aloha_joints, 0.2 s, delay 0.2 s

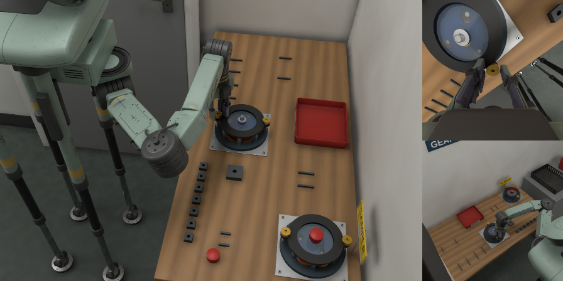R joints 56 98 -71 136 -71 97 -54, 535 70 84, 0 0 -100, -70 -72 0, 32. Torso joints 593. Base. Camera 666 -957 1140, -10 65 -76, 99 15 0
[0.983, 1.715, -1.241, 2.367, -1.237, 1.694, -0.943, 0.27, 0.593, 0.000, 0.000, 0.000]

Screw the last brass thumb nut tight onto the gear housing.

[0.980, 1.702, -1.235, 2.366, -1.241, 1.708, -1.797, 0.27, 0.592, 0.000, 0.000, 0.000]
